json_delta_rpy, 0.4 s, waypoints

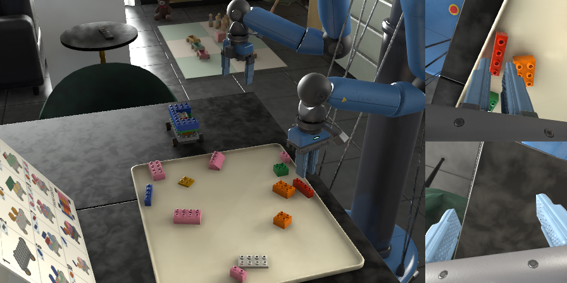R 283 -328 839, 1 -1 -100, -50 87 -1, 94. L 271 216 820, 0 0 -100, 96 28 0, 18. Base. Camera 747 1131 1542, -21 -82 -53, -97 26 -1

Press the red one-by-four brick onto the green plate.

{"right": {"position": {"x": 0.0, "y": -0.1, "z": 0.0}}, "left": {"position": {"x": 1.0, "y": 1.7, "z": -26.4}, "rotation": {"roll": 0.0, "pitch": 0.0, "yaw": 0.5}}}
